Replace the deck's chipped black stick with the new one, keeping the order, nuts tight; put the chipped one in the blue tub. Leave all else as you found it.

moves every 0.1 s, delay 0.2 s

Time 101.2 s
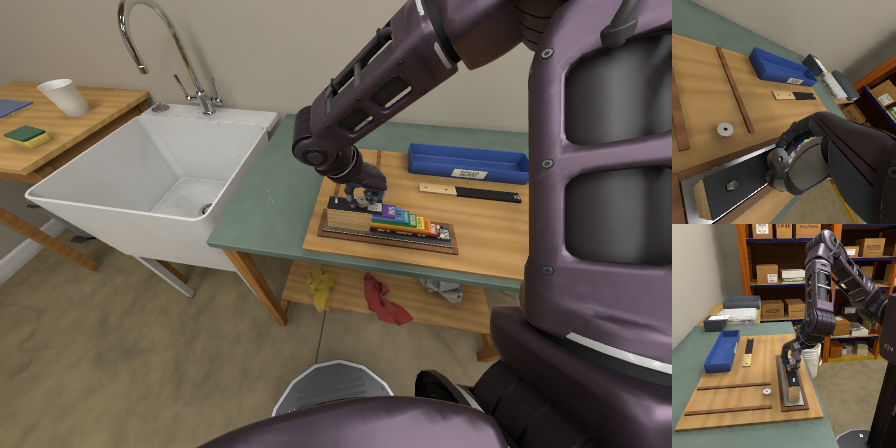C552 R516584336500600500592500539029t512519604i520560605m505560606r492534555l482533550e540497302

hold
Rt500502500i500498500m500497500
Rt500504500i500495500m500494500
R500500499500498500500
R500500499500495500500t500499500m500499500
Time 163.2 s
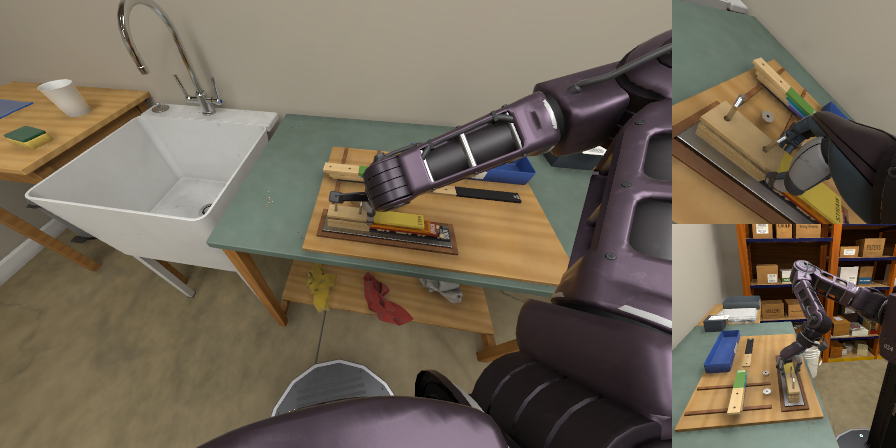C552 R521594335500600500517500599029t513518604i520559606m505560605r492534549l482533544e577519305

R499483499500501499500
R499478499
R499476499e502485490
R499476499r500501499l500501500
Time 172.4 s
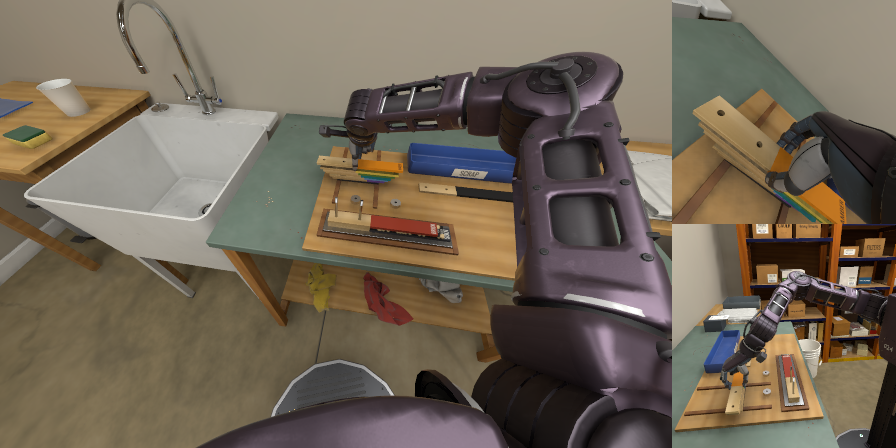C552 R515592380500600498517502599029t513518604i520559605m505560605r491535547l482535542e562527315

R499500499
hold
Rt501513497i499493498m500494498r500501500
Rt500504500i500498500m500498500r500501500
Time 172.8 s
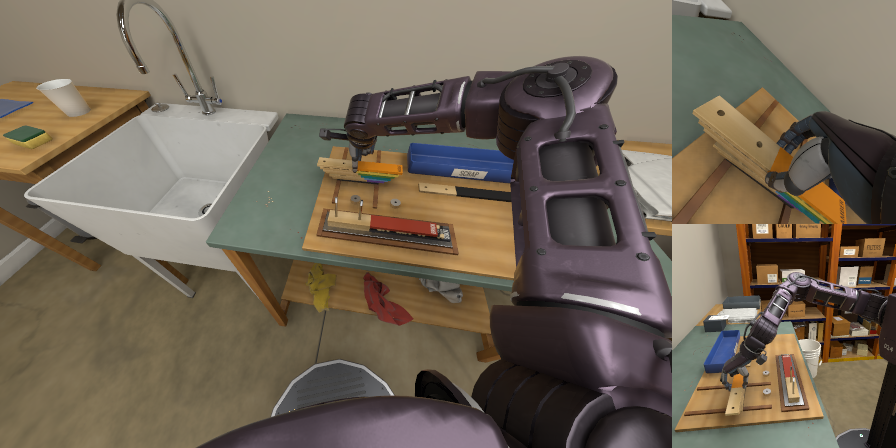C552 R515593380500600499517501599029t513518604i520559605m505560605r491535547l482535542e561528316

R499499498500501500500t500499500i500501500m500501500r500499500
Rt500497500i500503500m500503500r500499500
R499497499500500500500t500496500i500505500m500505500
R500485497t500493500i500508500m500507500r500499503l500499503
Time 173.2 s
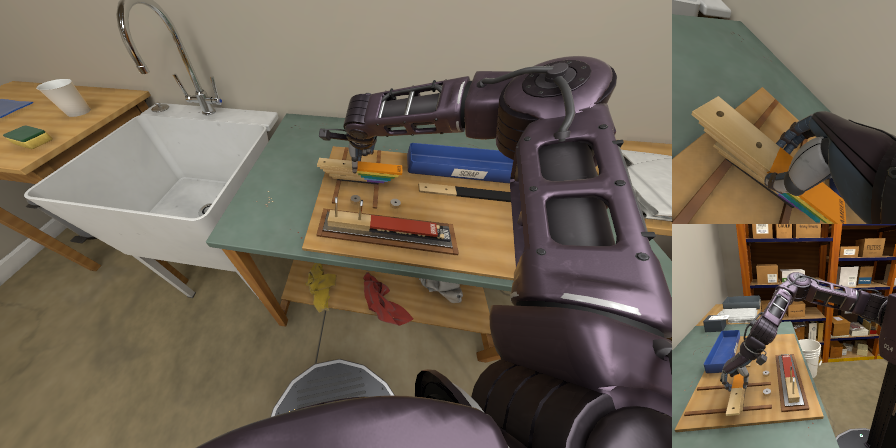C552 R515593380500600499517501598032t512516605i520561606m506561605r491535547l482535542e561528316

R502474491t500495500i500506500
R505473475t500498500r500499506l501498505e517479487
R508479458l500499502e525478482
R510484449r500500502e529482480
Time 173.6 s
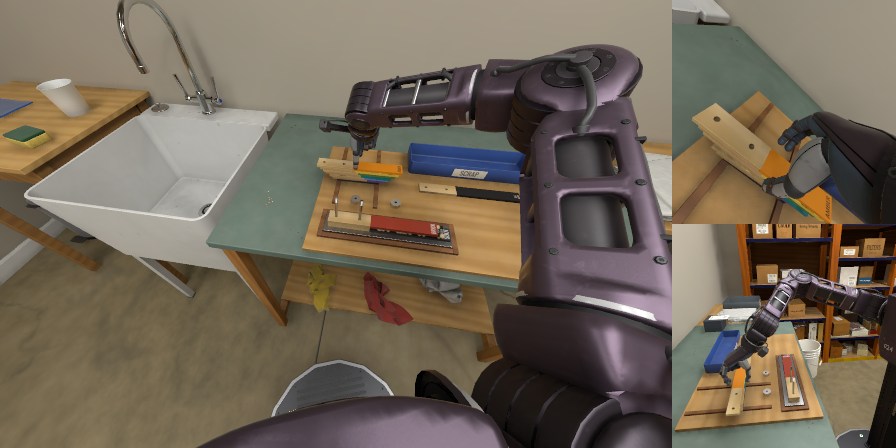C552 R516586378500600499517501599045t512510605i520568606m506568605r491534550l482534545e563525314

R511487448r500500502l500500501e530486479
R511489447500500500500e528489479
R511491447e526492479
R511497447500500499500r500500502l500500501e523494481
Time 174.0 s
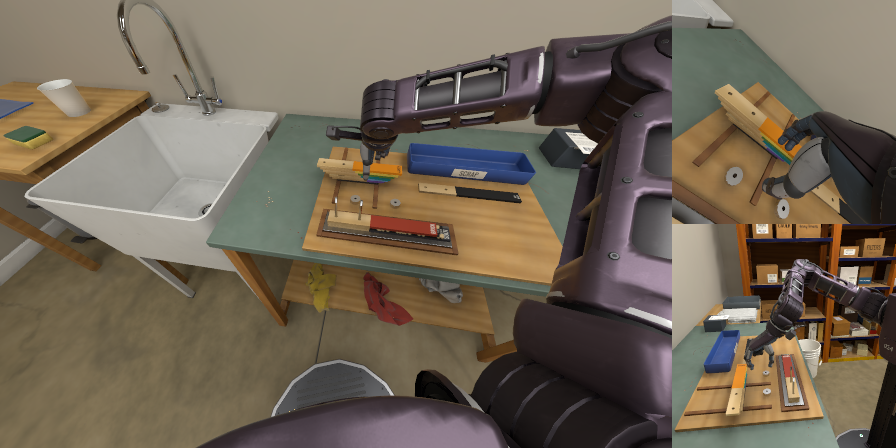C552 R520580357499600500517500599045t512511605i520568605m506568605r492534553l482533547e574517306

R510505451l500500501e515491483
R506521467r500500501l500500501e506498495
R502535484l501500501e499511508
R500540496e495518514
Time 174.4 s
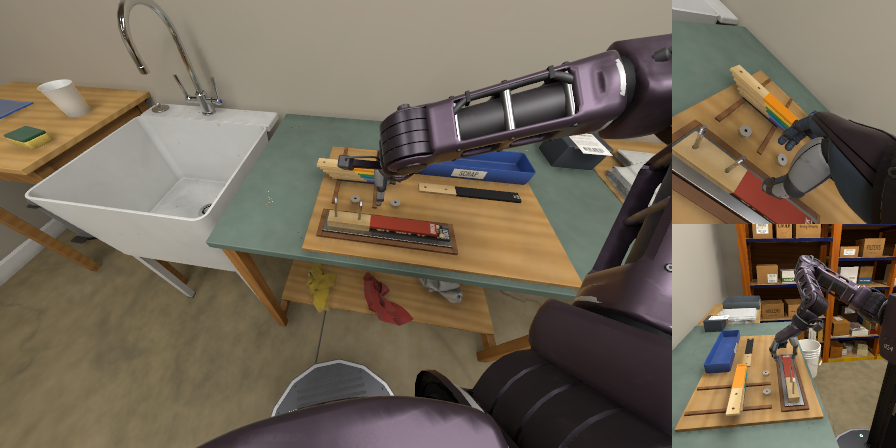C552 R525582336500600501517499599045t512511605i520568605m506568605r492534556l482533549e583514299

R499537499e495519514
R499526499l500500501e497515510
R499515499e498509506
R499507499
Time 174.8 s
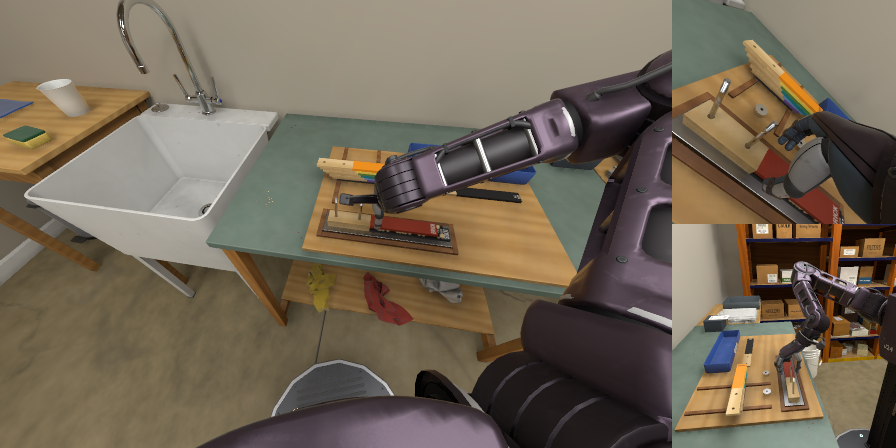C552 R525597334500600500517500599045t512511605i520568605m506568605r492534556l482533550e581521304

hold
hold
hold
Rt500512500i500488500m500488500
hold
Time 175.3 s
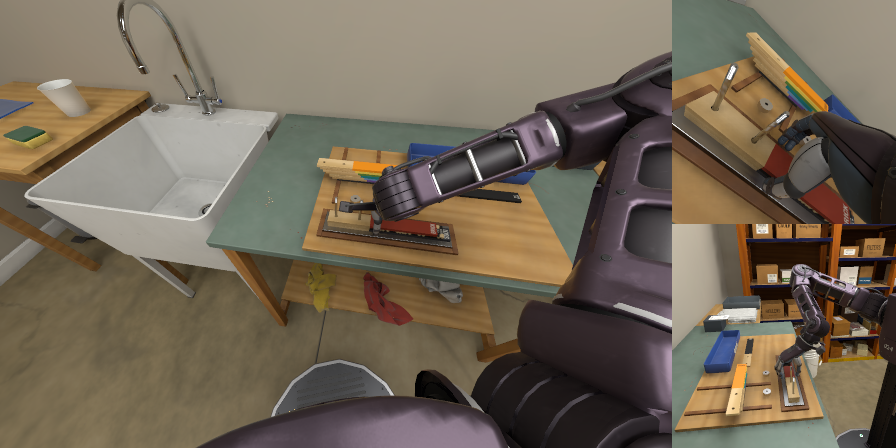C552 R525599334500600500517500599045t512511605i520568605m506568605r492534556l482533550e581522305

Rt500512500i500488500m500487500
Rt501502499i500498499m500499499
Rt501509498i500497499m499497498r500500499l500500499
Rt502517496i499494498m499494497r500500497l500500498
Rt502518495i499492498m499493497l501500498
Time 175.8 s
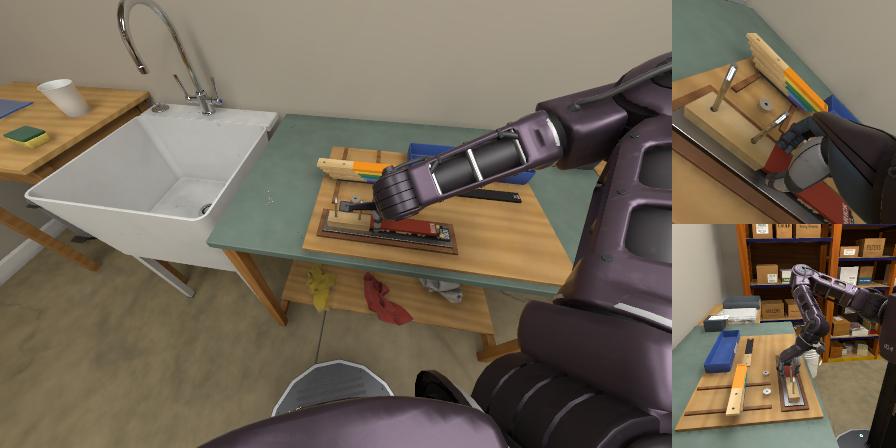C552 R525599335500600500517500599031t512516605i520560606m506560606r492534556l482533550e581522305

Rt501518495i499490498m500491497l501500498
Rr500500498l501501498
Rr500500498
R499498499r500500498l500500498
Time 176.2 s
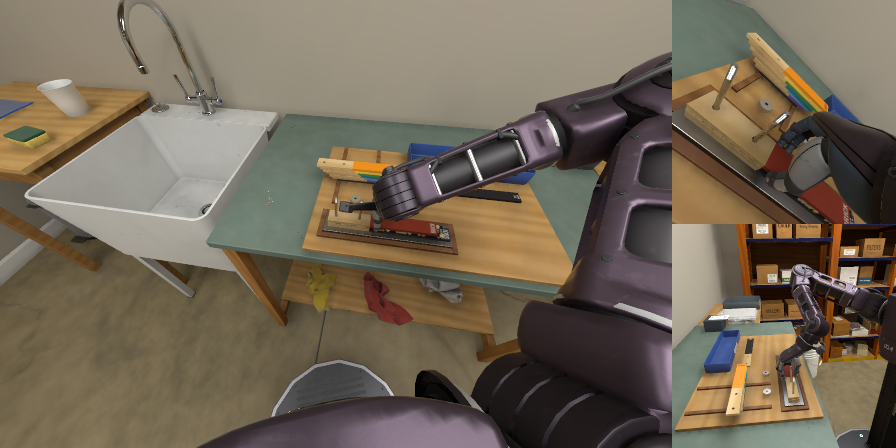C552 R525599334500600500517500599029t512518604i520560606m505560605r492533553l482533548e581522305

R499495499
R499494499r500500498l500500498
hold
hold
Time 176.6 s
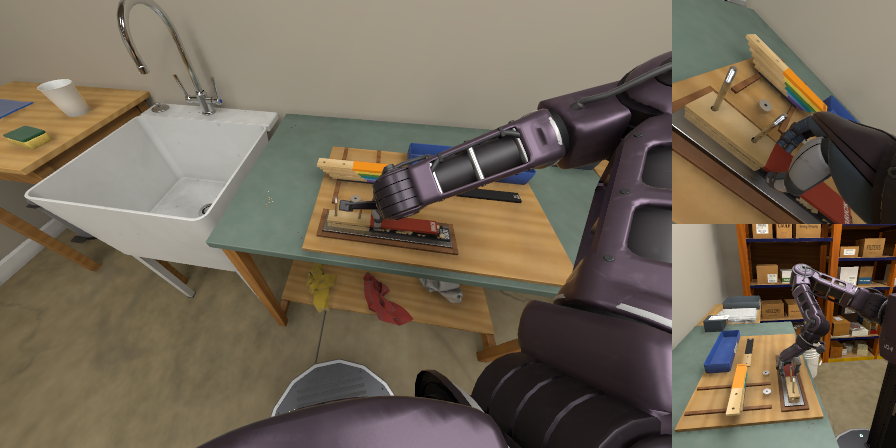C552 R525598334500600500517500599029t512518604i520559606m506560605r492533551l482533546e581522304

Rr500501498l500501498
hold
R499496500
R499489499
R499482499500501500500
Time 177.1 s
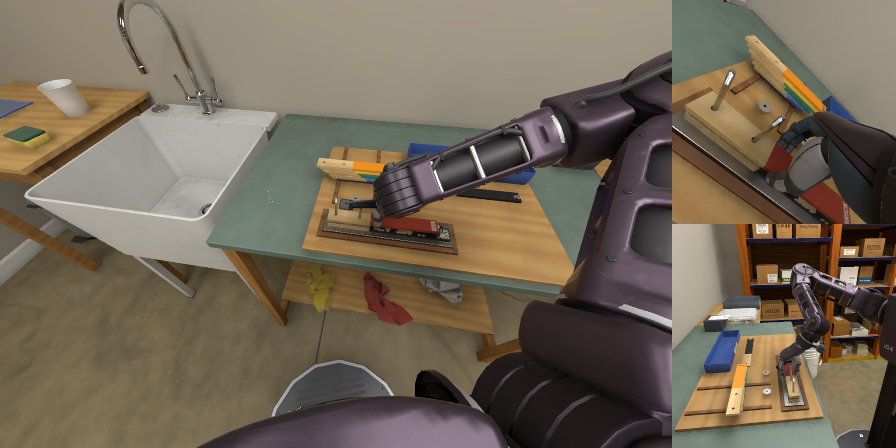C552 R525597334500600500517500599029t512518604i520560606m506560605r492534548l482535543e581521304

R499478499t502517496r500501499
R499477499e504487490
R500477499e505486489
R499478500e504489491
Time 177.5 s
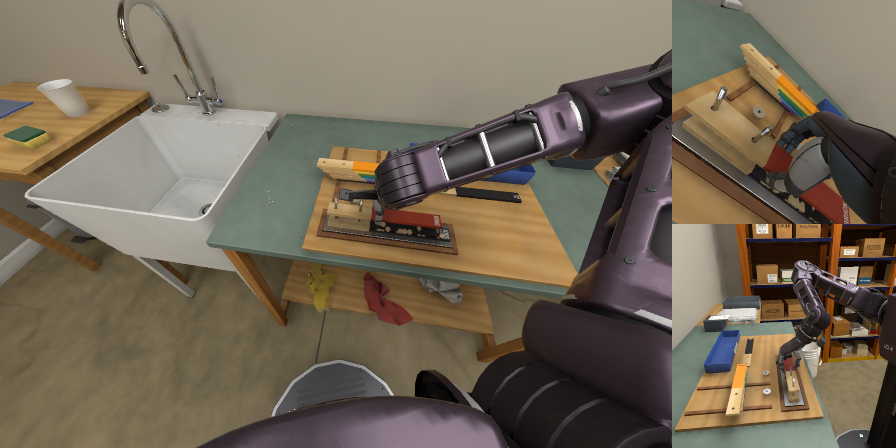C552 R525591334500600500518500598029t512518604i520559606m506560605r492535547l482535543e582518302

R499479500e504490491
R499484499
hold
hold
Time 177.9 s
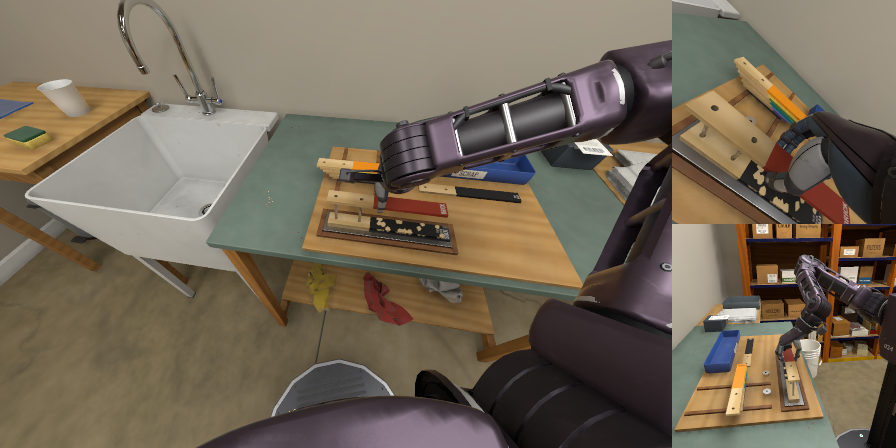C552 R525580335500600500518500598029t512518604i520559606m506560605r492535547l482535543e584512297

R499500500
hold
hold
R496499515
R492498531
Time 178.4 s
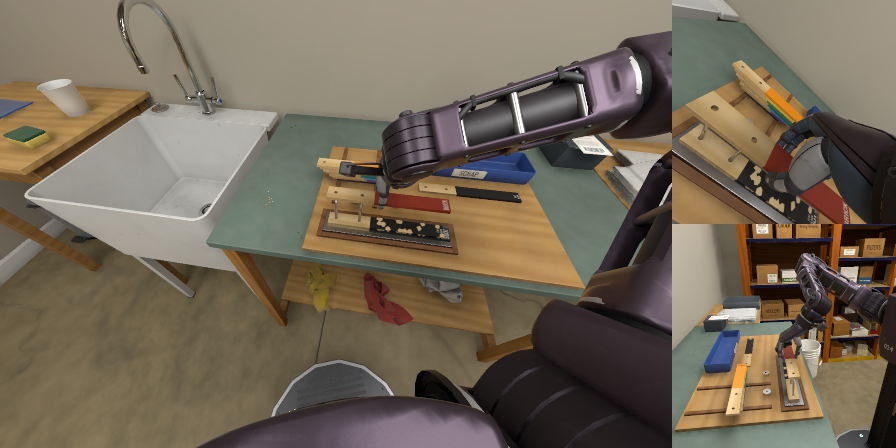C552 R525580334500600500518500598029t512518604i520559606m506560605r492535547l482535543e584512297

R489500543
R487502550e479503517
R487505553e473506520
R487507554
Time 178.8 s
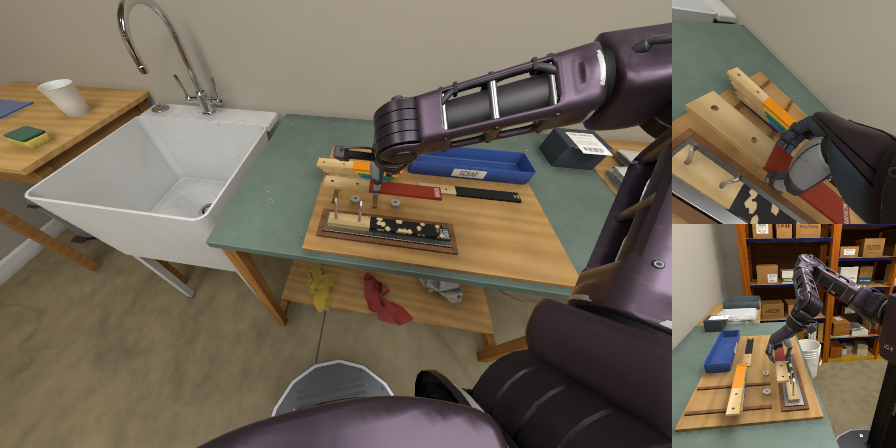C552 R523579346500600499518501598029t512518604i520559606m506560605r492535547l482535543e579513301

R487508553e476522522
R488510551
R491516537
R494520522
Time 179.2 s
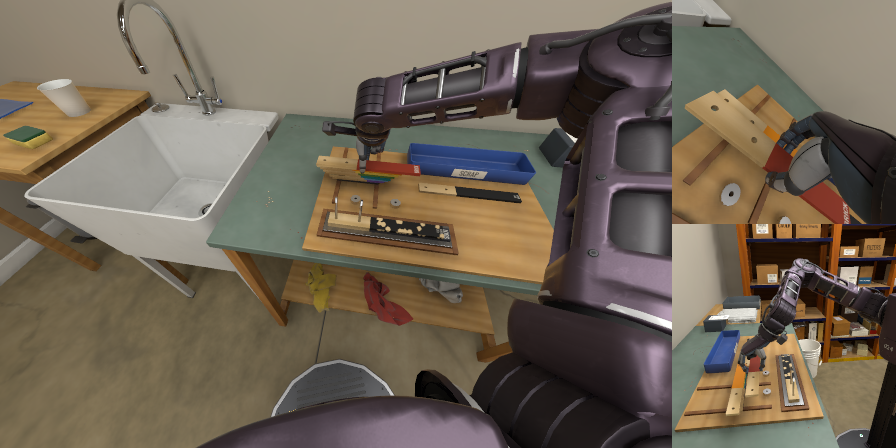C552 R518582369500600499518501598029t512518604i520559606m506560605r492535547l482535543e568518310

R497517510
R499512502
hold
R499501499
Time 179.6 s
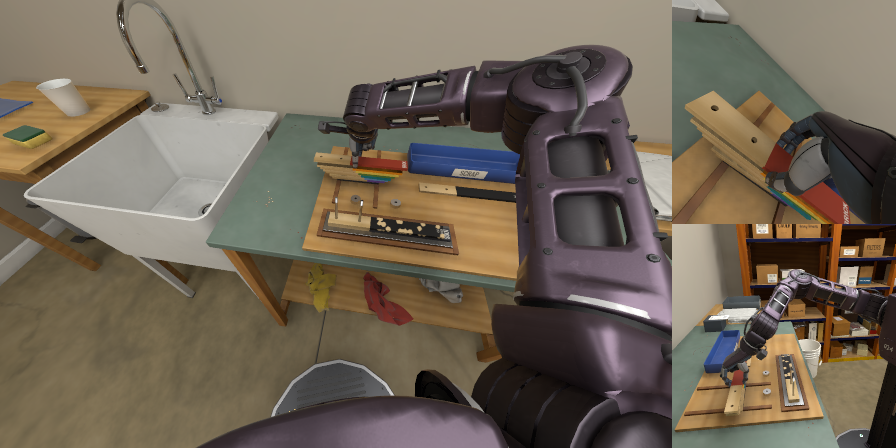C552 R515590380500600499518501598029t512518604i520559606m506560605r492535547l482535543e561526315

hold
hold
Rt502513497i499493498m500494498r500501500
Rt500505499i500497499m500498499
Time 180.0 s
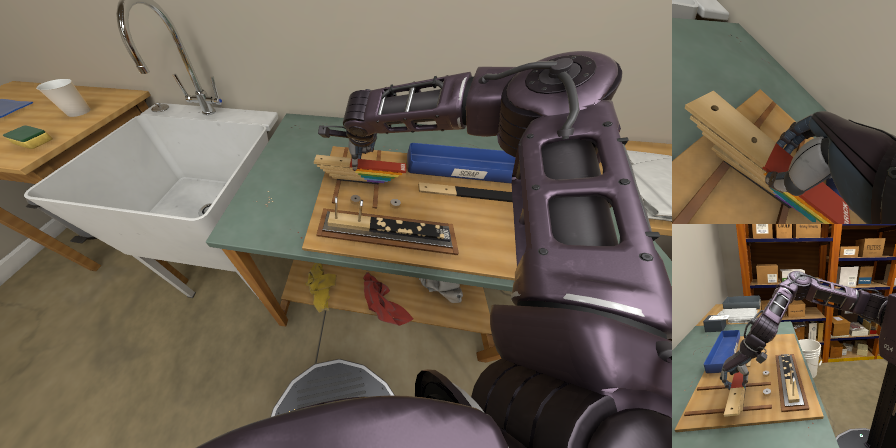C552 R515591380500600500518500598029t512518604i520559606m506560605r492535547l482535543e561527315

Rt500499500i500501500m500501500r500499500
R500497498t500497500i500503500m500503500r500499500
R500485496t500495500i500505500m500505500
R501474490t500493500i500509500m500508500r500500503l500500502
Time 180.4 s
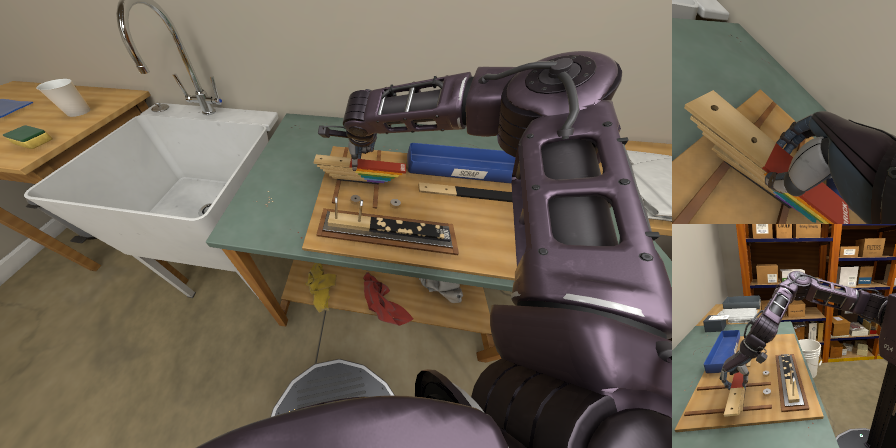C552 R515591380500600500518500598031t512517604i520560605m506561605r492536547l482535543e561527315

R506475473t500495500i500506500m500505500r500499503l500499503
R511482456t500498500r500499506l500498505e527480482
R514486448l500499503
R514489446r500499503l500500503
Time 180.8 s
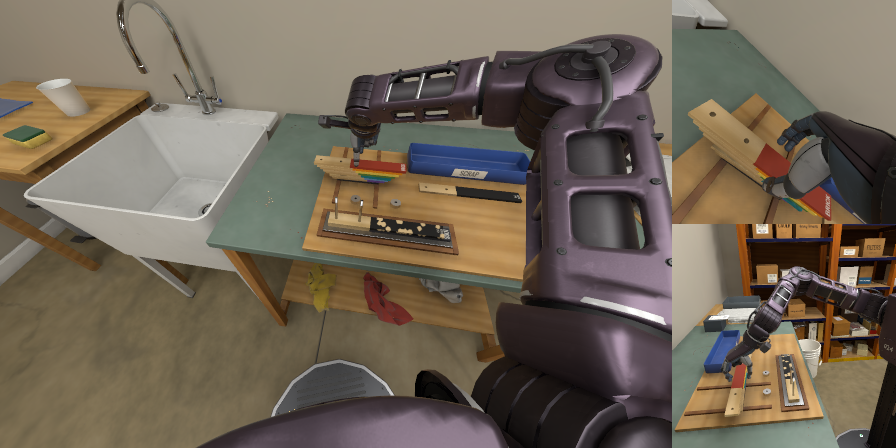C552 R517584375500600500518500598045t512510604i520568606m506568605r492534549l482534544e566522312

R514492446499499500500r500500503l501500503
R513494446m499500500e528493477
R513500447e524496480
R511509453e518497484
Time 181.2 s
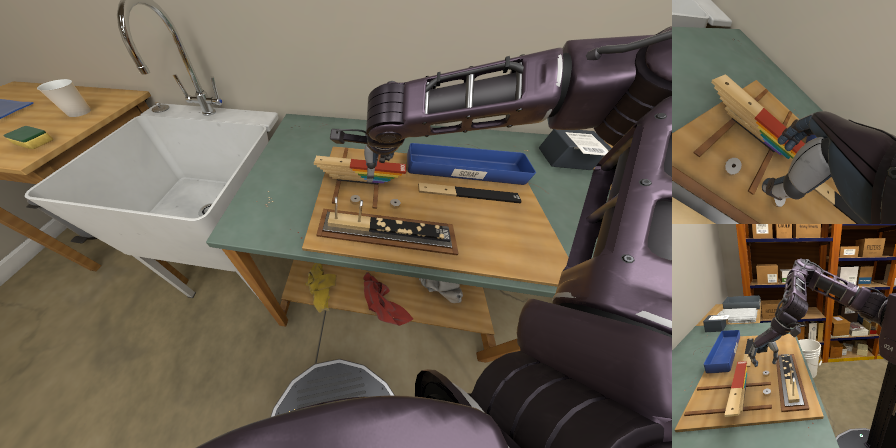C552 R523579350500600500517500599046t512510604i520568605m506568605r492533555l482533549e582516301

R507524470e506501495
R503538487e498510508
R500542496e494518515
R499538499e494520515
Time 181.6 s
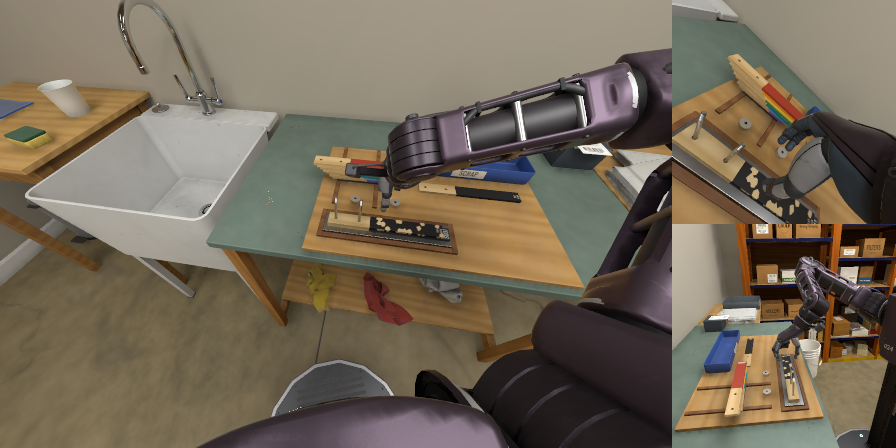C552 R527583335500600501517500599046t512510604i520568605m505568605r492534556l483533550e586516297

R499527499e497518510
R499517499e500515506
R499507499
hold
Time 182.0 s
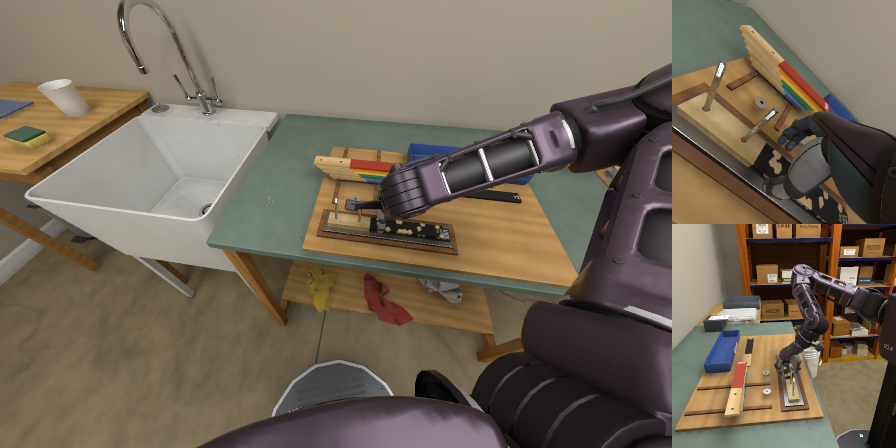C552 R528599334500600499517501599046t512510604i520568605m505568605r492534556l483533550e584525303

hold
Rt500506500i500494500m500494500
Rt500512500i500488500m500488500
Rt500512500i500488500m500488500
Rt500511500i500488500m500488500
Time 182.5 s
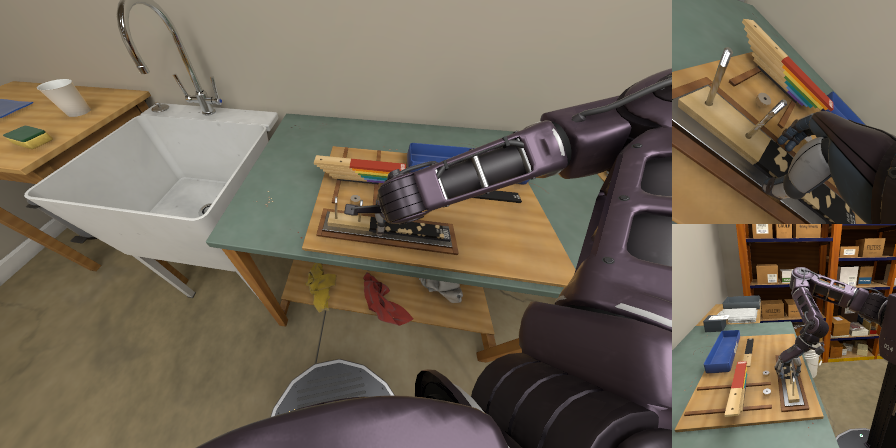C552 R528600334500600500517500599043t512511604i520567606m505567605r492534556l483533550e584525304

R499500500t501504499i499498499m500499499
Rt501512497i499497498m500497497r499500498l500500498
Rt502518494i498495497m500495496
Rt502517495r500500497
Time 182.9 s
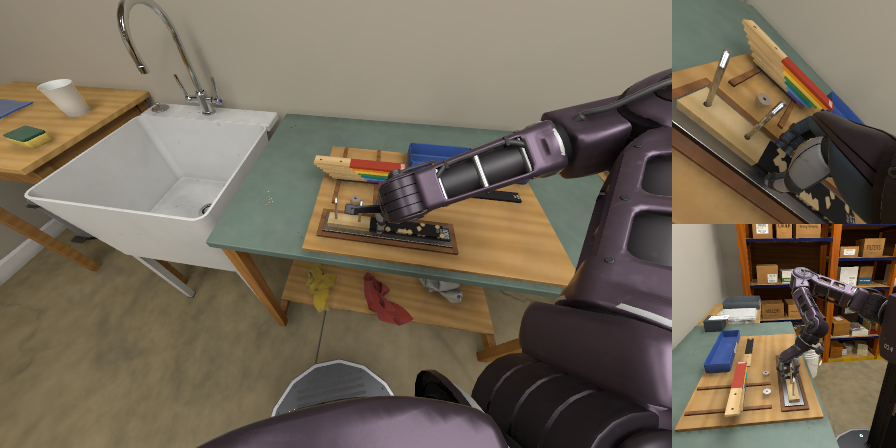C552 R528600334500600500517500599030t512516605i521558606m505558607r492534556l483533550e584525304

Rt502517496i499490498m500490497l501500498
Rr500500498
Rr500500498l500500498
R499496499
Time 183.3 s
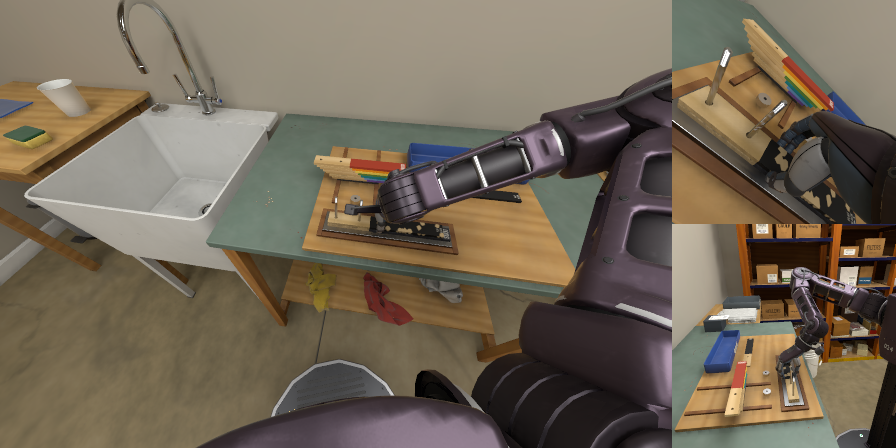C552 R528601334500600500517500599029t512518604i520560605m505560605r492534553l482533548e584525304

R499494499t501518496i499492498m499492498r500500498l500500498
R499495499
Rr500500498l500501498
hold
